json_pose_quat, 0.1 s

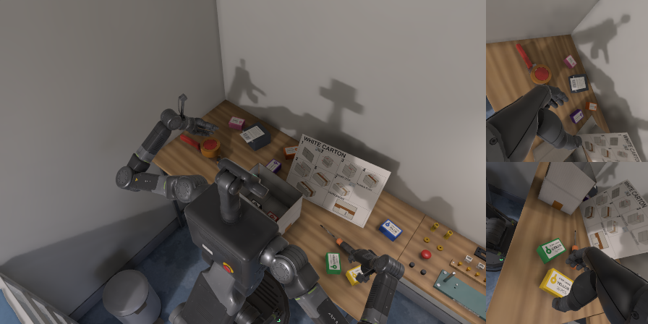R 287 -389 900, -4 -9 -100, 44 89 -10, 76, tips 15 1 124, 21 92 126, 4 92 125, -12 93 122, -27 92 108. L 336 430 1134, 59 -73 -36, -37 -64 68, 76, tips 15 -1 124, 21 -92 125, 4 -92 125, -12 -93 122, -27 -94 107. Base. Camera -384 -428 2273, 45 43 -78, 66 -75 -3
{"right": {"position": [0.287, -0.389, 0.900], "rotation": [0.009, -0.226, -0.973, 0.049], "gripper": 0.076, "thumb": [0.015, 0.001, 0.124], "index": [0.021, 0.092, 0.126], "middle": [0.004, 0.092, 0.125], "ring": [-0.012, 0.093, 0.122], "little": [-0.027, 0.092, 0.108]}, "left": {"position": [0.336, 0.430, 1.134], "rotation": [0.426, 0.824, -0.032, 0.373], "gripper": 0.076, "thumb": [0.015, -0.001, 0.124], "index": [0.021, -0.092, 0.125], "middle": [0.004, -0.092, 0.125], "ring": [-0.012, -0.093, 0.122], "little": [-0.027, -0.094, 0.107]}, "base": [0.000, 0.000, 0.000]}

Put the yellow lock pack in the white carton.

{"right": {"position": [0.287, -0.389, 0.898], "rotation": [0.010, -0.225, -0.973, 0.050], "thumb": [0.015, 0.002, 0.124], "little": [-0.028, 0.094, 0.107]}, "left": {"middle": [0.004, -0.091, 0.125]}}
